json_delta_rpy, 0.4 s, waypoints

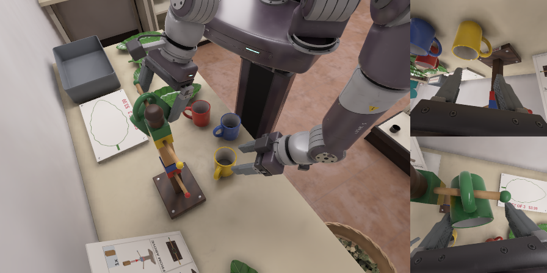R 451 15 321, 41 -21 -89, -5 -98 21, 94. L 368 208 158, 25 -66 -71, 94 35 1, 60. Base. Camera 644 333 694, -42 -38 -82, -65 76 -2

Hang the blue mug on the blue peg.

{"right": {"position": {"x": -23.5, "y": -5.7, "z": 36.5}}, "left": {"position": {"x": -0.2, "y": 0.1, "z": 0.1}}, "base": {"forward": 0.1, "left": -0.1, "turn_left": 0.0}}
